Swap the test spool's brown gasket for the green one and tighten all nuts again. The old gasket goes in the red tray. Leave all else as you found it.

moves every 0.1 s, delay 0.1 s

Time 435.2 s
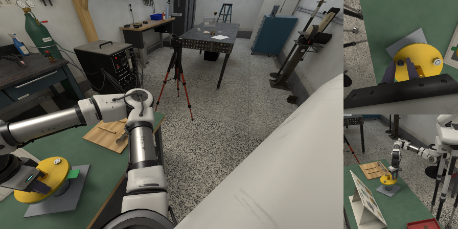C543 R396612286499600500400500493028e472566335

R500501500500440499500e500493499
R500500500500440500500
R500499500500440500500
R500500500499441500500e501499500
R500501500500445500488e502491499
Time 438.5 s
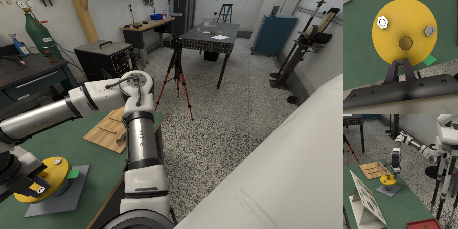C543 R396612286500600500568500574018e475549331

R500500500500561500500e500500500
R500500500500561500500e500500500
R500500500500561500500e499503501
R500500500500561500500e500500500
R500500500500557500510
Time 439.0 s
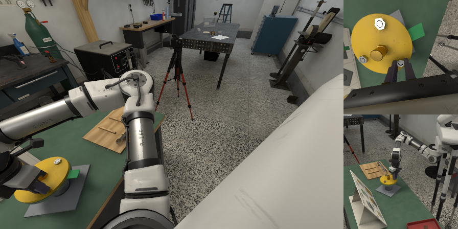C543 R396613286499600500596500472018e475549331

R500500500500537499500e500492497
hold
R500500500500502500500
hold
hold
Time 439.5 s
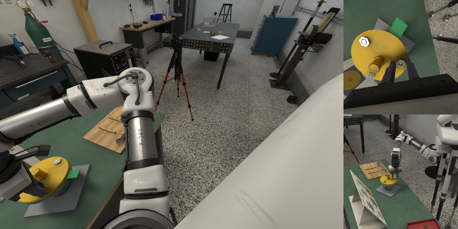C543 R396612286500600500582500443028e475546330

hold
hold
R500500500500476500500
R500500500500452500500
R500500501500441500500
R500500500500440500500
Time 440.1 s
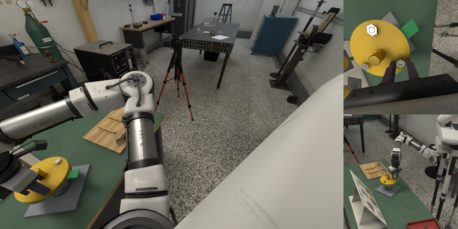C543 R396612286500600500600500494028e474551332

R500500500500440500500e496521505
R500500500500440500500
R500500500500440500500
R500500500500440500500
R500500500500440500500
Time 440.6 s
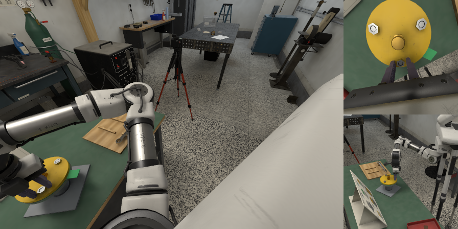C543 R396612286500600500551500586028e473561334

R500500501500440500500
R500500500500440500500
R500500500500441500500e497517502
R500500500500441500500e499503500
R500501500500440500500e502495500
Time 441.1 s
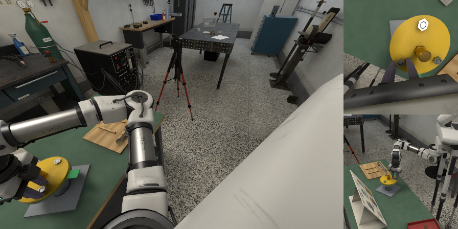C543 R396612286500600500439500579028e472566334

R500500500500440500500
R500500500500440499500
R500500500500440499500e500498500
R500500500499440500500e503495500
R500500500499440500500
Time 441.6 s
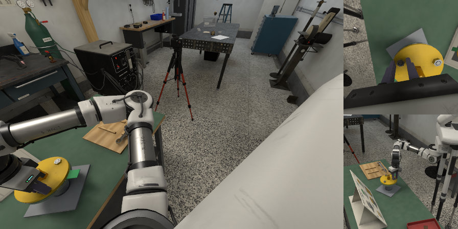C543 R396612286500600500400500493028e472566335

R500500500500440500500e498505500
R500500500500440500500e500494499
R500500500500440500500
R500500500500441500500
R500500500500444500488e499503500
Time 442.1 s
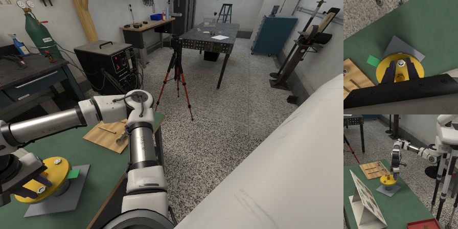C543 R396612286500600500460500408028e471568335

R500500500500464500500
hold
R500500500500498500500
hold
hold
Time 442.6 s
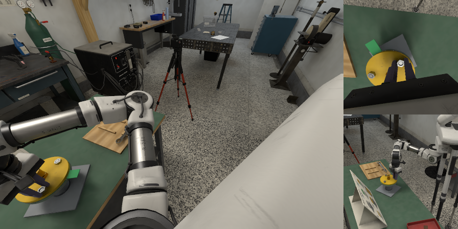C543 R396612286500600500492500400018e471567335

hold
R500500501500500500497
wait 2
R500500501500525500500
R500500501500550500500
R500501501500561500500
R500501501501562500500
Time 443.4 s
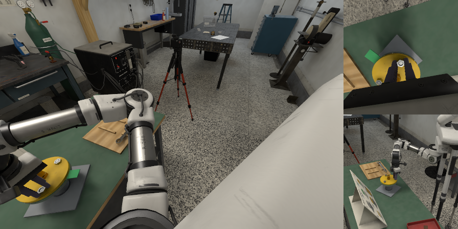C543 R396612286500600500432499427018e472564334

R500500501501562500500
R500500501500562500500
R500500501500562500500
R500501501500562500500
R500501501500562500500
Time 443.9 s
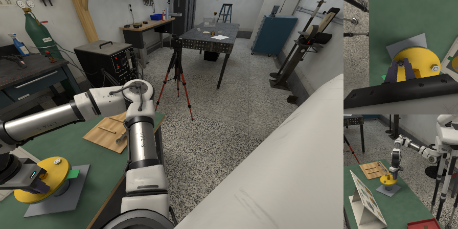C543 R396612286499600500404500529018e474555333

R500501501501562499500
R500501501501562499500
R501500501500562500500e501494498
R501500500500562500500
R501500500501561500500e500503501
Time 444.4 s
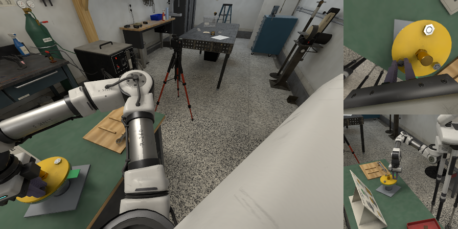C543 R396613286500600500485500599018e475548331

R501500500501561500500e499502500
R501500500500561500500e499505501
R501500500500561500500e499501500
R501500500500561499500e499498499
R501500500500561499500e499501500
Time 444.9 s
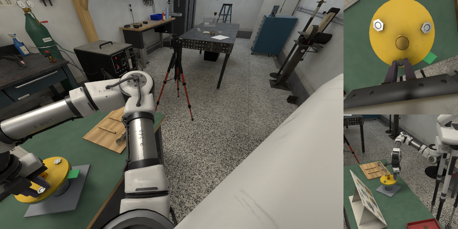C543 R396613286500600500575500566018e475549331

R501500500500561500500
R500500500500561500500e500500500
R500500500501557500510e498503501
R500500500500536499500
R500500500500514500500
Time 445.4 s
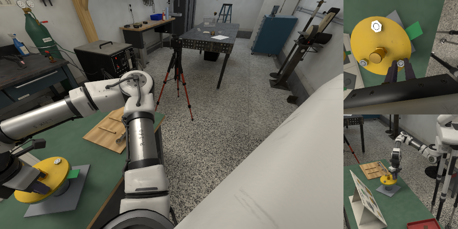C543 R396613286500600500597500475023e475549331

hold
R500500500500500500500
hold
hold
R500501500500476500500
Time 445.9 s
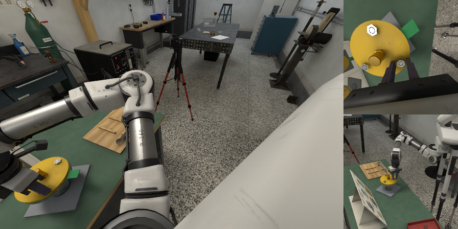C543 R396613286500600500596500473028e475549331

R500501500500453500500
R500501500500443500500
R500500500500443500500
R500500500500443500500e497519504
R500500500500443500500
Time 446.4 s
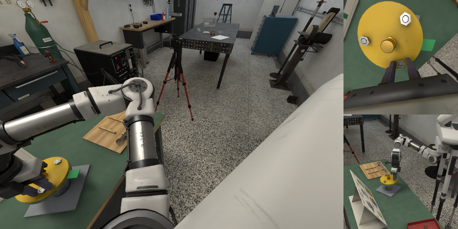C543 R396613286500600500578500563028e473557333

R500500500500443500500
R500500500500442500500
R500500500500442500500
R500500500500443500500
R500500500500443500500
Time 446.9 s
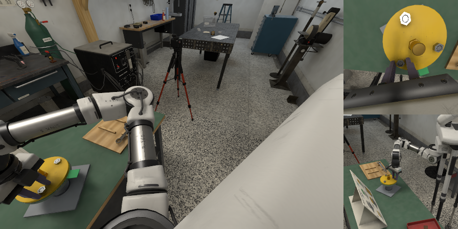C543 R396613286500600500485500599028e472564334

R500500500500442500500
R500500500500442500500e500500500
R500500500500443500500
R500500500500443499500
R500500500500442499500
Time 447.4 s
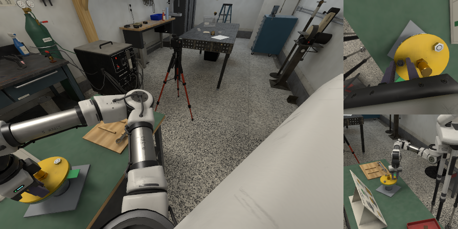C543 R396613286500600500407500536028e471567335

R500500500499442500500e503494500
R501500500499443500500
R501500500500443500500e500500500
R500501500500446500471
R499500500500466500500
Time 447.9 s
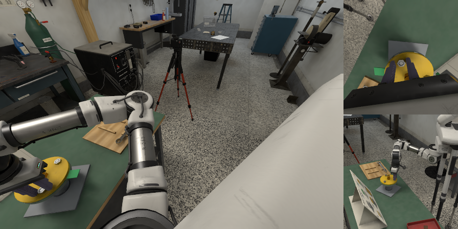C543 R396613286500600500426500433027e471568335

R500500500500487500500
hold
hold
hold
R500500500500523500500
R500500500500546500500
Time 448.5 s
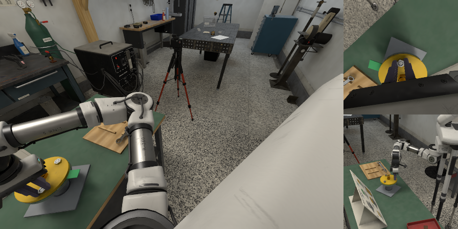C543 R396613286500600500427500432018e471568335

R500500500500556500500
R500500500500556500500
R500500500500557500500
R500500500500557500500
R500500500500556500500
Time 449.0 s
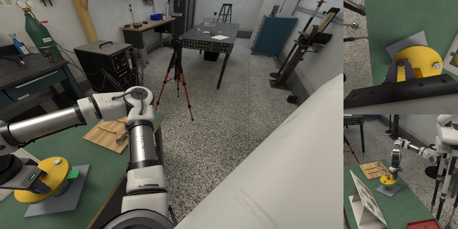C543 R396613286500600500403500526018e473560334

R500500500500556500500e503488498
R500500500500556500500
R500500500500557499500
R500500500500557499500
R500500500501556500500
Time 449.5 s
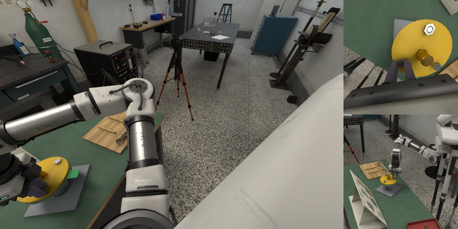C543 R396613286500600500472500596018e474552332

R500500500501556500500
R500500500501556500500e500494498
R500500500500556500500e500503501
R500500500500556500500
R500500500500557499500e499500500
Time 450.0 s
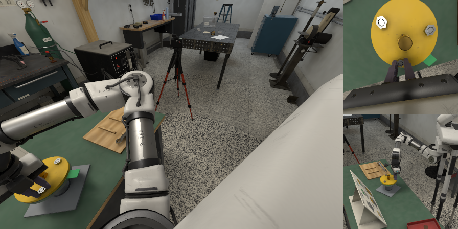C543 R396613286499600500567500574018e475548331

R500500500500557499500e499502501
R500500500500556500500e499504501
R500500500501554500500e499503501
R500500500500544500500
R500500500500532500500
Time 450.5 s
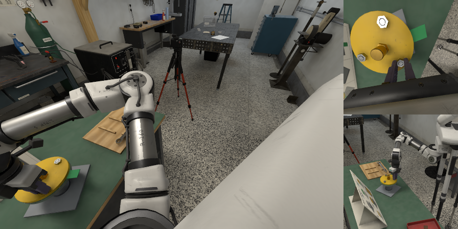C543 R396613286500600500597500477018e475549331

R500500500500525500500
R500500500500522499500
R500500500500515499500
hold
R500500500500502500500
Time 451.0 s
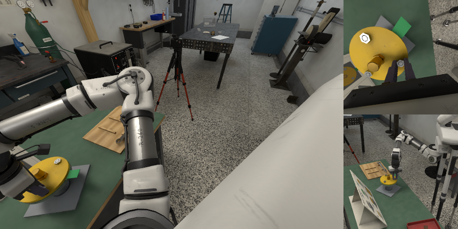C543 R396613286500600500586500449018e475545330

hold
R500500500500501500514
hold
hold
hold
hold
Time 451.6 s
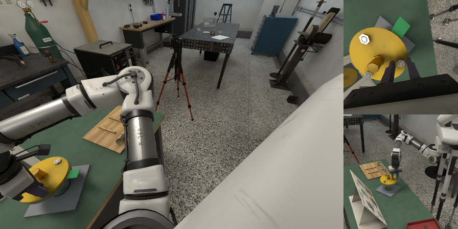C543 R396613286500600500586500448032e475545330

hold
R500490500
R501480501e504495499
R503470505e508492498
R507468512500499500513e513498501
R514479527500498500500e525506505
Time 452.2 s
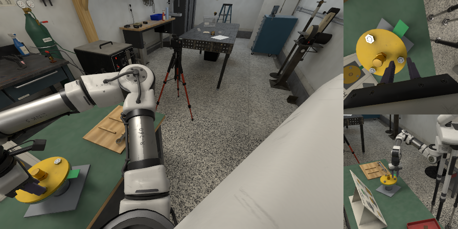C543 R397604287500600500586500448032e478543329

R521494541500497500500e536514508
R525506549e540514506
R525511549500498500500e540514504
R525513549500497500500e538517503
R525514549500497500500
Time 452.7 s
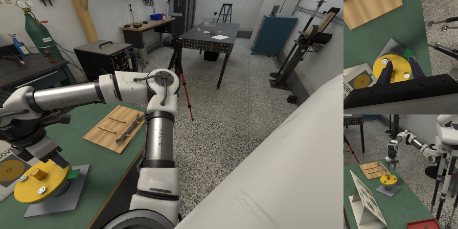C543 R408603309499600500588500452045e498551332

R525514549500497499500
R525513548
R525513548501498500500
R525513548501497500500
R525514548500497500500
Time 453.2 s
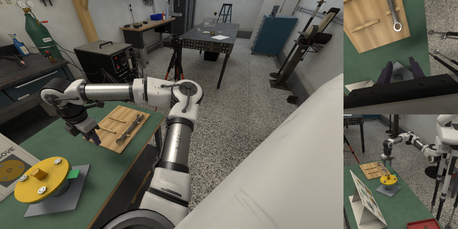C543 R421610335500600500590500457045e513558332

R524513548500498500500
R525513549500498500500
R524513548501497500500
R523512545501497500500
R520511540
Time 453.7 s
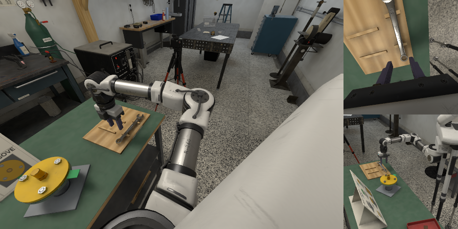C543 R435618363500600500592500462045e520564330

R516509532500499500500
R512507523500499500500
R506503512501499500500
hold
hold
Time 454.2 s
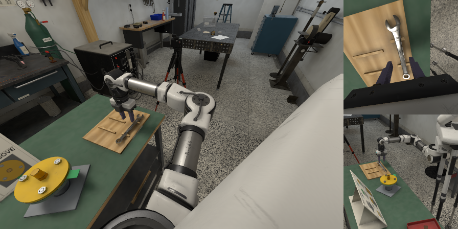C543 R440621373500600500593500463045e520566330

R500500500
hold
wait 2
R500509500e500508501
R500519499
R500526498500499500500
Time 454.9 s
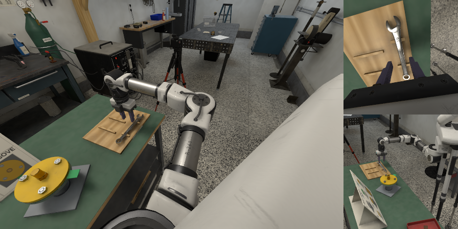C543 R440623374500600500593500463045e520568331

R501526499
R501522499
R500517500
R500513500
R500511500
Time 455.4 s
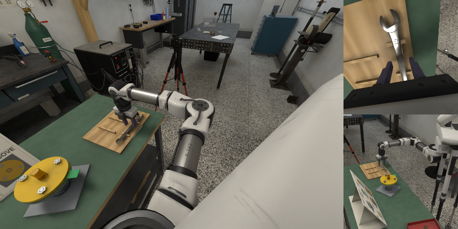C543 R441635373500600500593500464045e521573331

R500507500
hold
hold
R500499500500500500460
R500499500500500500460
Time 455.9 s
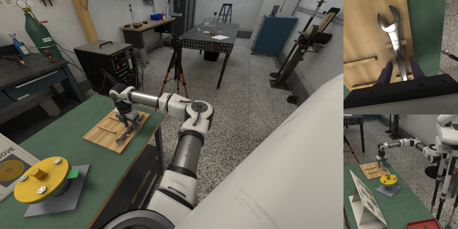C543 R441637373500600500593500464045e521574331

R500500500500500500460
R500500500500500500465
hold
hold
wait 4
R500490500
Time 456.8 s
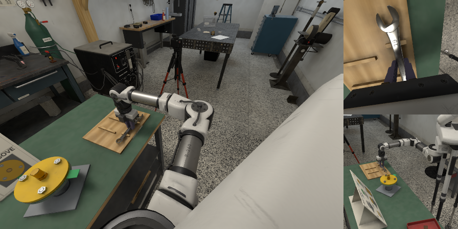C543 R441637373500600500593500464019e521574331

R500479497500498500500
R496473483500486500500
R491474467500474500500
R487477455500465500500
R486479450499461500500
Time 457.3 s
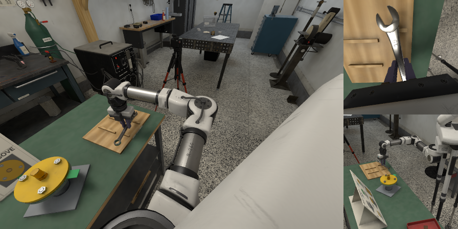C543 R437625361500600501600500496019e523568330

R486481448499460500500
R486480448499459500500e497497501
R486480448500459500500
R486481448499459500500
R486481448499459500500
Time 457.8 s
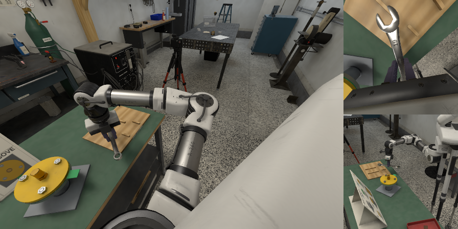C543 R430614331500600500571500570019e521564330

R486481449499460500500
R486482452500462500500
R487485456500466500500
R491494466499474500500
R494502478499483500500
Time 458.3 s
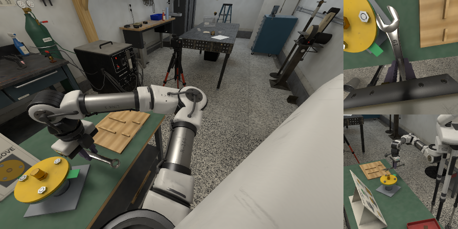C543 R424607310500600501522499597019e511562333

R497504490499491500500
R499501497
hold
hold
hold
hold
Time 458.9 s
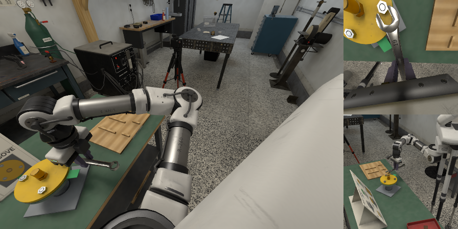C543 R423608308500600500515500599019e509563333

hold
R500501500
R499503500
R499505500
R499505500
R499505500
R499505500
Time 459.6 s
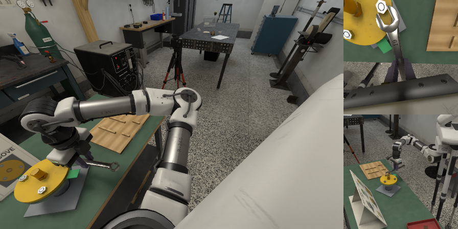C543 R423611308500600500515500599019e509564334

R500505500
R500505500
hold
R499501500
R498500500
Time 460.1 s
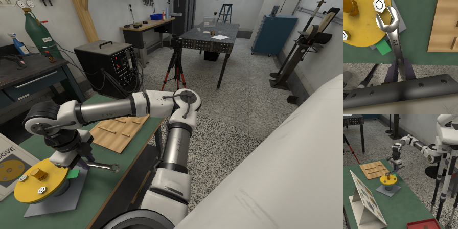C543 R423613308500600500515500599019e509565334

R498499499500501500500
R499499497500502500500
R499499495500503500500
R499500494500504500500
R499500494500504500500
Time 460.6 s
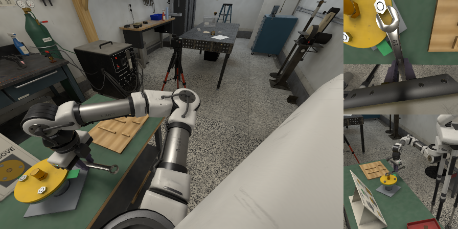C543 R422613306500600500518500598019e507564334

R499499494500505500500
R499499494500505500500
R499499494500505500500e497501501
R498500494500505501500
R498500494500505501500
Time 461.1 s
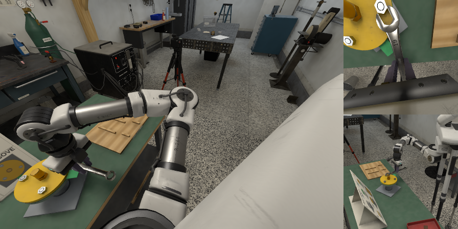C543 R421613303500600500529500596019e506563334

R498499494500505500500
R498499494499505500500
R497499495499504500500
R496499497500503500500
R494499499
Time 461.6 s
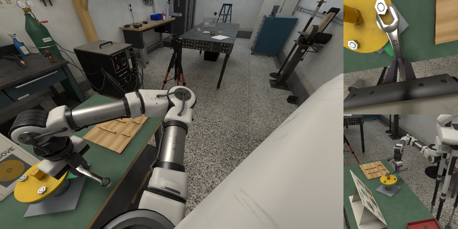C543 R420613300500600500538500593019e504562334

R494500500
R494500501
R494500501
R495499501
R496499501
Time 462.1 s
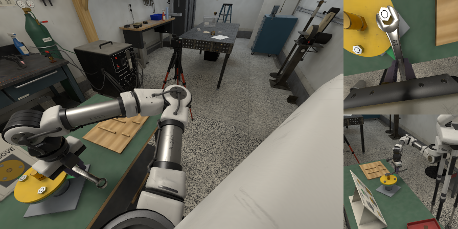C543 R417613301500600500538500593019e501562335

R497499501
hold
R500500500
R500500500500501500500
hold
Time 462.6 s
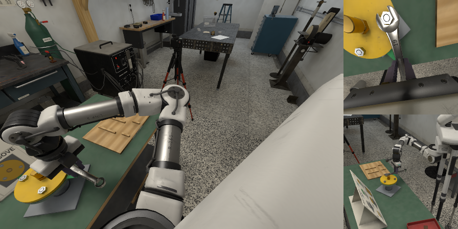C543 R416613301500600500538500593019e500562335

hold
R499499498500503500500
R497499494500508500500
R496500491500512500500
R494500489500514501500
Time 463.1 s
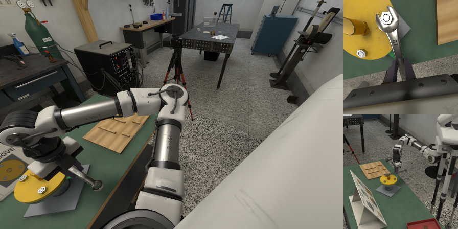C543 R415613299500600500546500589019e498560335

R493500488500515500500
R492500488500516500500
R492500489500515500500
R492500490500514500500
R493500491500512500500
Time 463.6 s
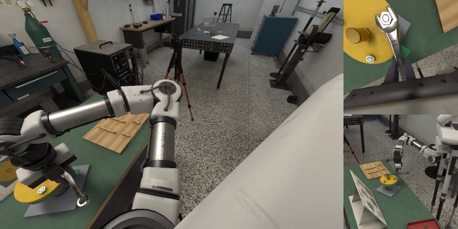C543 R412613294500600500566500575019e493557334

R494500493500510501500e492499500
R495500495
R497500497500504501500
hold
hold
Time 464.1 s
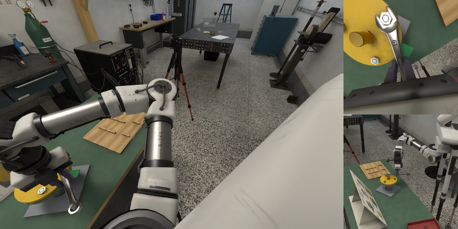C543 R411613292501600501572499569019e490556334

R500501500499498501500
R502501502499495501500
R503500502
R504499500500497500500
R506499497
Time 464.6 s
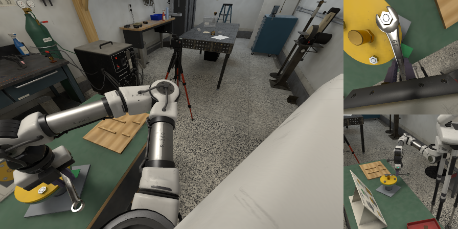C543 R412613293500600500569500573019e493557334

R508500496
R508500495
R508498495
R506489496
R502479496500500500500
